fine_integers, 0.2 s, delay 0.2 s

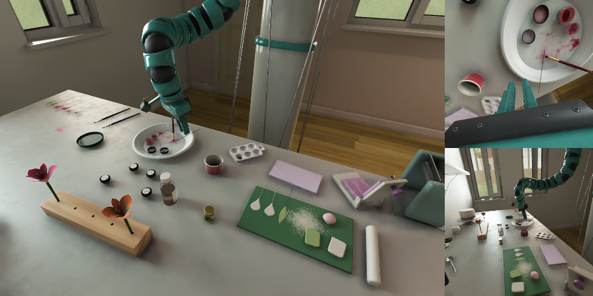R 535 -116 93, -20 9 -98, -37 -93 -1, 16. Camera 1037 319 519, -69 -39 -61, -50 87 1
53474,-11603,9348,-30168,5767,3269,1580

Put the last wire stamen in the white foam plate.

53025,-5080,9400,-31019,1235,2892,1580
